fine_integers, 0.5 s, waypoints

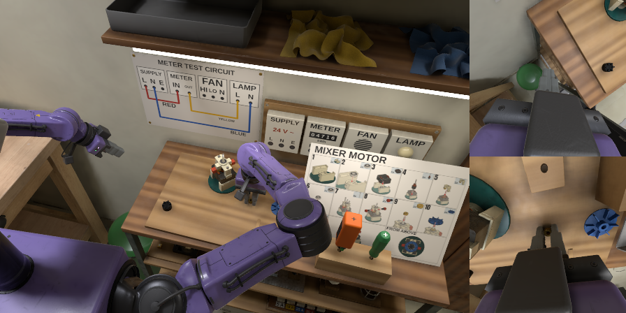R 514 -357 25, 0 0 -100, -11 -99 0, 15. L 560 83 127, 36 -40 -84, -75 -66 0, 0. Base. Camera -128 -403 947, 66 10 -74, 16 -99 0
51369,-35744,2523,-31351,1734,5,1496,55963,8344,12681,25643,-11616,7470,0,0,0,0

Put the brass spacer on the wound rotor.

52111,-34583,10075,-31348,1738,-4,2,55961,8339,12702,25643,-11617,7471,0,-3,5,-3
